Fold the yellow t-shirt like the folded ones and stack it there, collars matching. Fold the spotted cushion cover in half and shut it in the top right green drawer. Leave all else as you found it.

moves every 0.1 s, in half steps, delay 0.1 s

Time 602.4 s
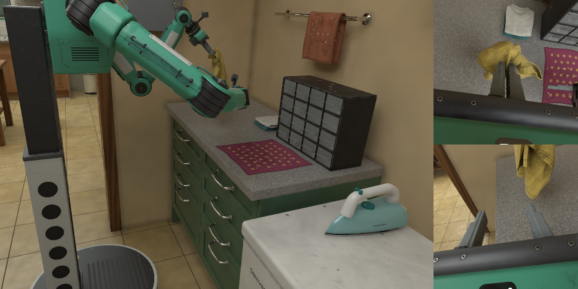C522 R505594617462531587592500540059e497555482 L496548656562574526539500408003e411584645

R491502546512502504500e487526548
R493502554514500505492e484528555
R491504560514500505500e477536565
R491504560514500505492
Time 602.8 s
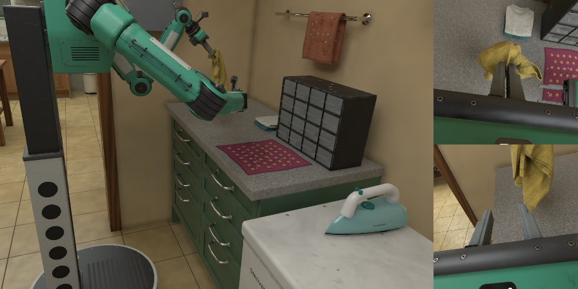C522 R504594626462523589592500539039e494561491 L497548656562574526539500408003e410584645

R491502560515500506500
R490504555514502505495
R491502546512502504500
R494500535509500504500
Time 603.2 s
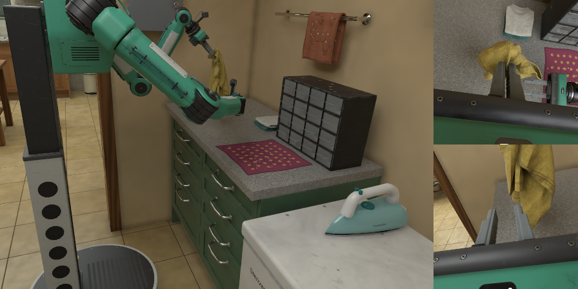C522 R503596639461511591592500539026e488568505 L496548656562574526539500408003e410584645

R497500520
hold
hold
hold
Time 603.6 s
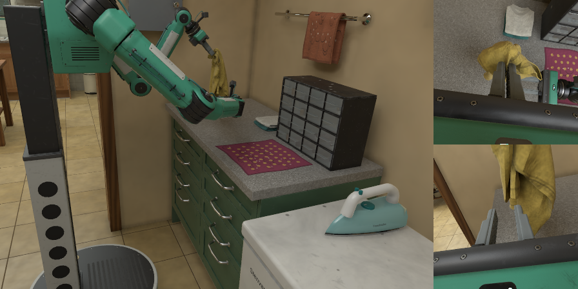C522 R502596644461507592592500540026e485570511 L496548657562574526539500408003e410584645

hold
hold
R497496498
hold
hold
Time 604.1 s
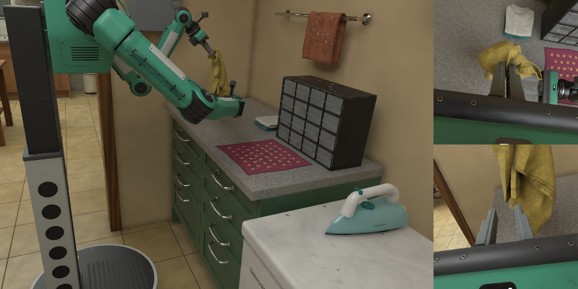C522 R502596644461507592592500539026e485570511 L496548656562574526539500408003e410584645

hold
R494496508
R489496519
R487494525
R487494525
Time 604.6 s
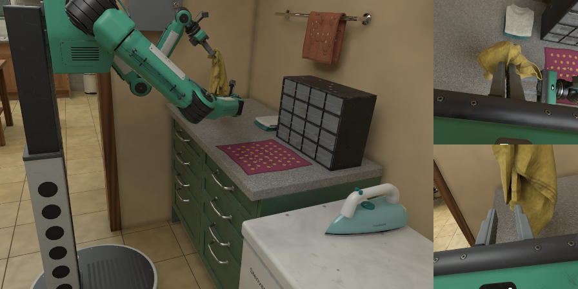C522 R501596646461507592592500539026e485570513 L496548656562574526539500408003e410584645

R485494524
R485496524
R486494522
R488494523
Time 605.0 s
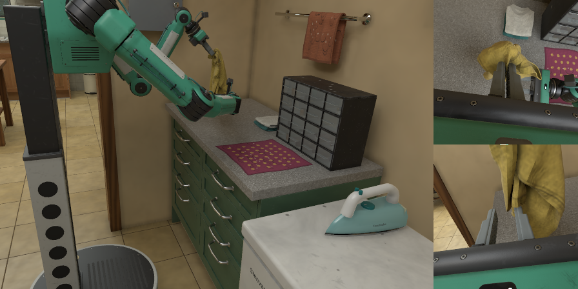C522 R499595652461507592592500540026e484570517 L496548656562574526539500408003e410584645

R488494523
R486494522
R492496511
R496498502
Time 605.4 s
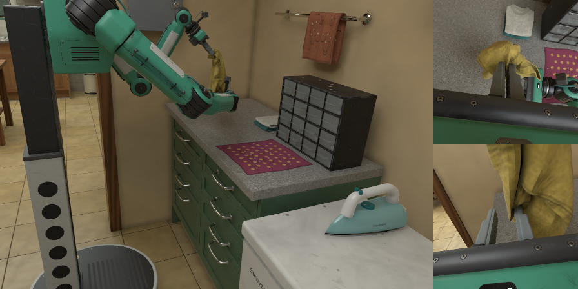C522 R497594657461507592592500539026e483569522 L496548656562574526539500408003e410584645

hold
R497498498501500498491
hold
hold
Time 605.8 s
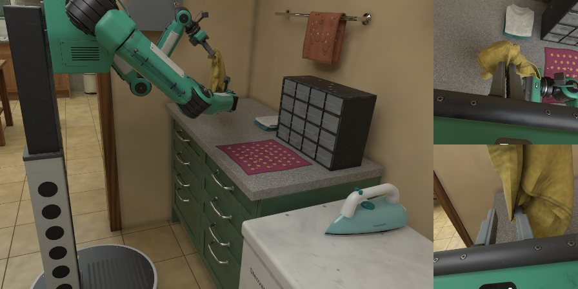C522 R496594658461507592592500539020e483569523 L496548656562574526539500408003e410584645

hold
R500496497500500500492
hold
hold
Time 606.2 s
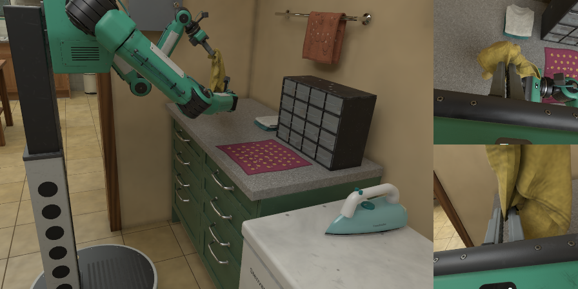C522 R496594658461507592592499539008e483569523 L496548656562574526539500408003e410584645

R497498498500500500495
hold
hold
hold
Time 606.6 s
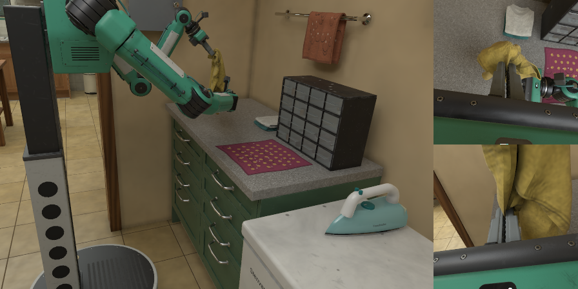C522 R496594658461507592592500539002e483569523 L496548656562574526539500408003e410584645

hold
R498498499500500500490
hold
hold
